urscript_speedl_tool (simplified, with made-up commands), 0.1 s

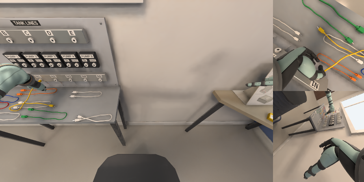R 443 226 212, 12 88 45, -97 0 26, 60, tips 13 -11 103, 13 89 104, 5 36 63. L -616 408 379, -81 47 35, -56 -79 -24, 6, tips 15 -26 90, 15 -52 91, 5 -36 62. Base. Head 0 43. Camera 1381, 0 76 65, 100 0 0

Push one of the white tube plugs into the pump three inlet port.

right: speedl(in_tool([0.000, 0.000, 0.000, 0.00, 0.00, 0.00]), a=5)
right: rq_move(63)
right: set_thumb([0.000, 0.000, 0.000])
right: set_index([0.000, 0.000, 0.000])
right: set_middle([0.000, 0.000, 0.000])
left: speedl(in_tool([0.034, -0.067, -0.083, 0.25, 0.61, -0.87]), a=5)
left: rq_move(244)
left: set_thumb([0.000, 0.000, 0.000])
left: set_index([0.000, 0.000, 0.000])
left: set_middle([0.000, 0.000, 0.000])
set_base([0.000, 0.000, 0.00])
set_head([0.00, 0.00])
